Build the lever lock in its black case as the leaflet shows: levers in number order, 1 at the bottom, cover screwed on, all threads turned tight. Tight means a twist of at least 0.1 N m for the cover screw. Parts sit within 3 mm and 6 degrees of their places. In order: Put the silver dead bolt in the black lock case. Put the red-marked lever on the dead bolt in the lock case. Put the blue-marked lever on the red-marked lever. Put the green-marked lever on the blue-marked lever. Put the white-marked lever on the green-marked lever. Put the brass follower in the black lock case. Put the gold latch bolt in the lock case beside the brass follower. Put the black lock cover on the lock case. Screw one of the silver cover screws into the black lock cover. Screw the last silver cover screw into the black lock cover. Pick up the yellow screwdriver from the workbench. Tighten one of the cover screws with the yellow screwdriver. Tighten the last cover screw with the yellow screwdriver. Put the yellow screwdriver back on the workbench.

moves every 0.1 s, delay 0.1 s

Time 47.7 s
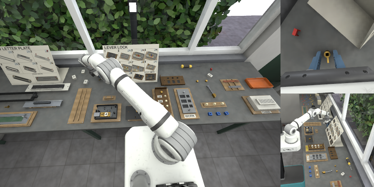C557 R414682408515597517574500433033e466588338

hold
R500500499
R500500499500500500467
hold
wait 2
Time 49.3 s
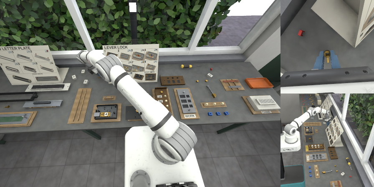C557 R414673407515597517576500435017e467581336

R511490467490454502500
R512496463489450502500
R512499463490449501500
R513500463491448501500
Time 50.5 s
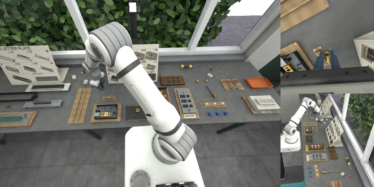C557 R430666365500600500520500598017e480543319

R514500464499447501500
R513500463497447502500
R514499463495448503500
R514499463493448504500
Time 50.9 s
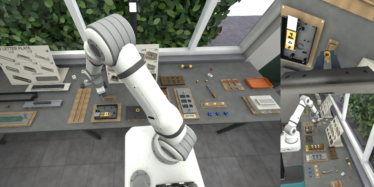C557 R435666350499600498447501585017e483537313

R514499463492449505500
R513500463490449505500
R512502468491456504500
R509506477493469503500
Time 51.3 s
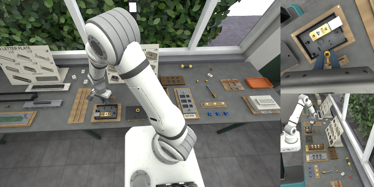C557 R442666333499598483402502519017e485533309

R505508487496482502500
R502508495498492501500
R500506499499497500500
hold
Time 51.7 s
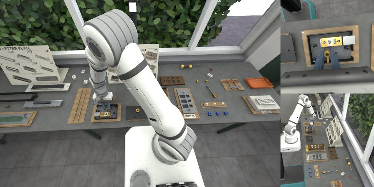C557 R444669328501597477400500496017e483534310

hold
hold
R501503500
R500506500500500499500
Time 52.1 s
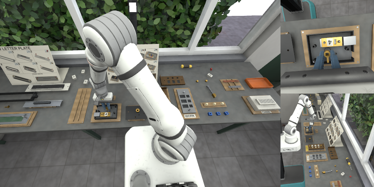C557 R444670328501597477400500496017e483535310

R500509500
R500510500
R500512500
R500512500
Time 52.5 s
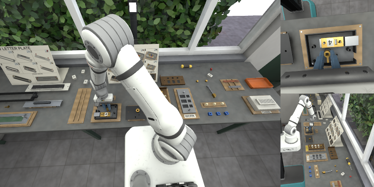C557 R444674328502597477400501496017e481537311

R500510500
R500507500
R500504500
hold
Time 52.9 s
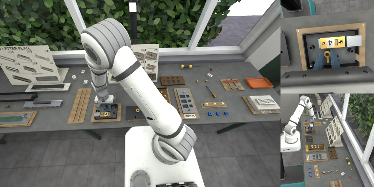C557 R444678328502597477400501496017e479540313

hold
hold
R500499500500500500510
R500499500500500500508
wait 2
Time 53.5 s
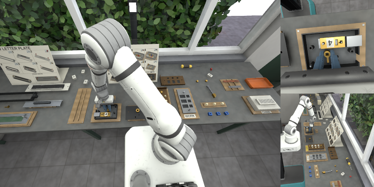C557 R444678328502597477400501496025e479539313

hold
hold
R500496500
R500487500
R501475500500501500497
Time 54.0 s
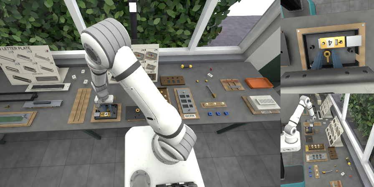C557 R444676328502597477400501496025e480538312

R503464500500503499500
R512466503502514498500
R526477509504532497500
R538490513505545496500
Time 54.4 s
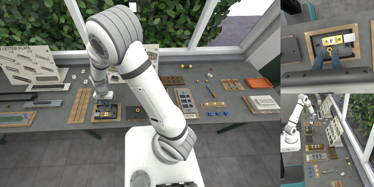C557 R447664329501598479401503510022e487531308

R542497514506549495500
R543500514506550494500
R543500514506550494500
R543500514505550495500
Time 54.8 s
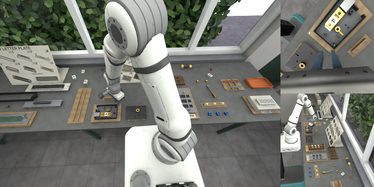C557 R464662335496599489431505572022e498525307

R543500514504551495500
R544500514503551495500
R544500514503551496500
R544500513502551497500
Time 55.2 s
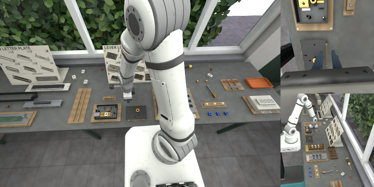C557 R485662341498600498506502600022e510521307

R544500513501551498500
R544500513501551498500
R544500513501550499500
R542500512500549499500
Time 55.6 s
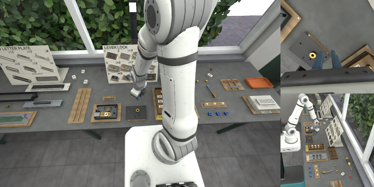C557 R500662346500600500565500576022e516520309

R541500511499548500500
R535500510500541500500
R526500507500530499500
R516500504500520499500
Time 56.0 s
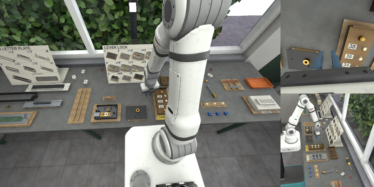C557 R516662350499600500597501523022e525520311

R510500503500512500500
R506500502500506500500
hold
hold
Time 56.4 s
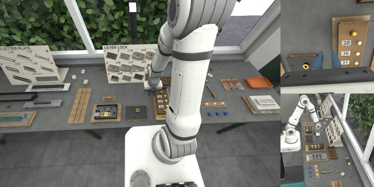C557 R520662352500600500600500507022e527520312

hold
R500500499500500500500
B500500502
B498500508
B496500517
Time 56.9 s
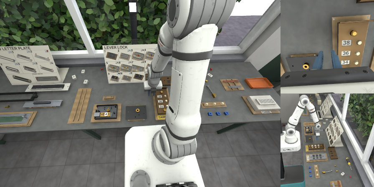C557 R520663351500600500600500507022e527520312

B495500530
B493500542
R499500501 B491500554
R499500500 B489500564
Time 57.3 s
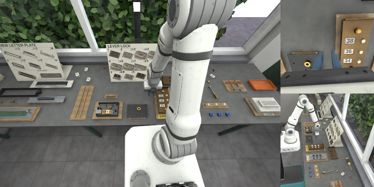C557 R520663351500600500600500507022e527520312

B488501575
B486501584
B485501594
R500499499 B484502603
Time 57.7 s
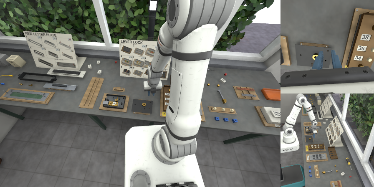C557 R520663352500600500600500507022e526520311

B483503612
R499500500 B482502620
B483504627
B484505632
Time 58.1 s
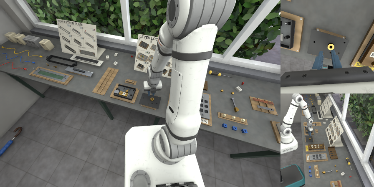C557 R519662352500600500600500507022e527520312

B481502632
R502499497 B481503632
B485508624
B483505623
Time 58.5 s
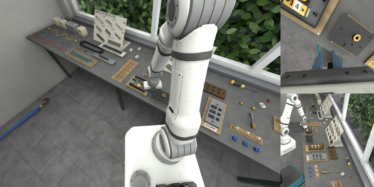C556 R518662352499600500600501508022e525520314

R503499499 B482503622
B486509611
B487508607
B486504600
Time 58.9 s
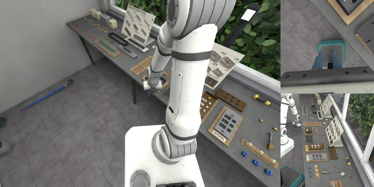C557 R519662352500600500600500508022e527520312

B488507591
R498501502 B489509581
R498502502 B489507573
B492509564
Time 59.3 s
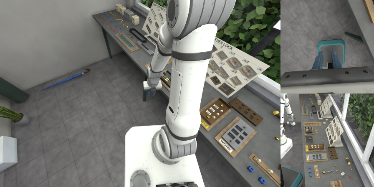C557 R520663351500600499600500507022e528520310

B496511550
R497502503 B496509533
hold
R502499499 B493510506
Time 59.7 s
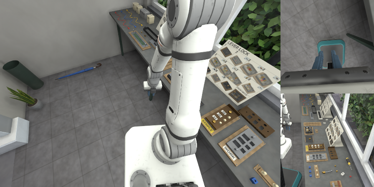C557 R519663352500600500600500508022e527520312

R499501502 B485510490
B476510473
B466509462
R501500499 B458508451
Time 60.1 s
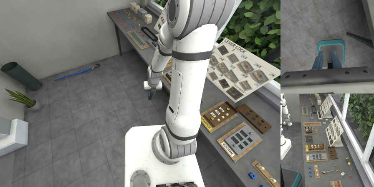C557 R520663352500600500600500507022e528520310

B452507439
B448506429
R500499500500501500500 B445506418
B445505411
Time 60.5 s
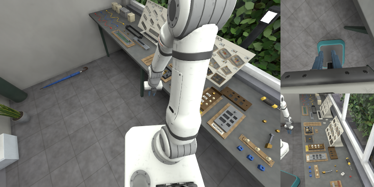C557 R520663351500600500600500508022e527520312

R501500501 B446505409
B450505409
B455504413
B462505423
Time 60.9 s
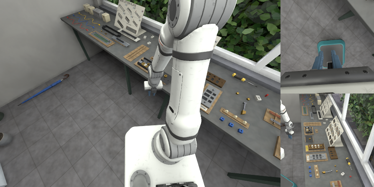C557 R520662352500600500600500507022e530520311

B468506438
R498500499 B478504456
B487505475
hold
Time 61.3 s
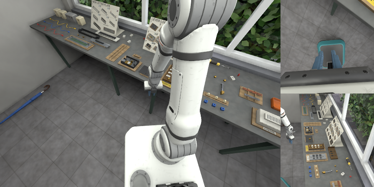C557 R520662352500600500600500507022e527520313

R497500500
R499500501500499500500
hold
hold
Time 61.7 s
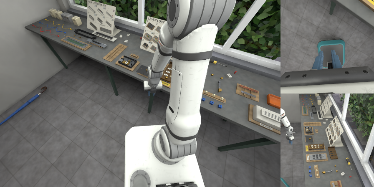C557 R520663351500600500600500507022e527520312

hold
hold
hold
B500500500
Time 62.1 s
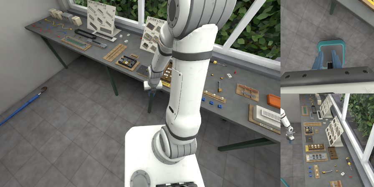C557 R520663352500600500600500508022e527520312

B503500497
B510500488
B519500476
B526499459
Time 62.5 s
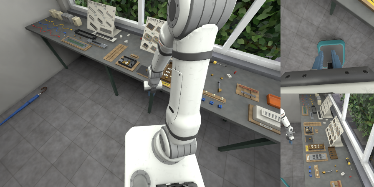C557 R520662352500600500600500508022e527520314

R501500501 B533498441
B539496426
B544495415
R501501501 B548493407
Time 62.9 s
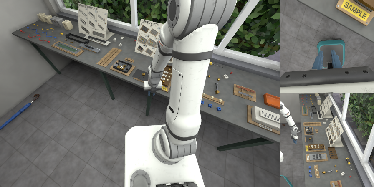C557 R520662352500600500600500508022e528520312

B551492403
B551490402
R501500500 B549489405
B546487416
